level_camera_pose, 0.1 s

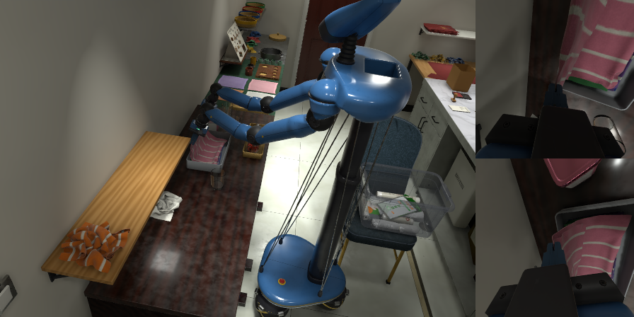R -135 1086 1954, -33 94 4, 93 34 -14, 2. L -171 1087 1697, -34 94 5, 93 34 -14, 2. Base. Camera 1247, 4 57 82, 100 -7 0
R466772738467594504593534486002 L457772674466594505593534486002 B500500500

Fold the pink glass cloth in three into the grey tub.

R469772738466594504593534486002 L460772674466594505593534486003
